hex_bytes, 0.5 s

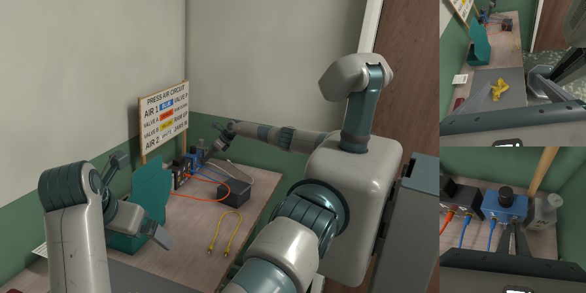R -38 789 1674, -55 81 21, 37 0 93, 12. L -149 463 604, 20 77 61, 95 0 -31, 128. Base. Camera 1649, 2 39 92, 100 -5 0

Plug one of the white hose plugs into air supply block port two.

83D7F6828800800800FF27FA7FF7FE8008008000007FC8007FE
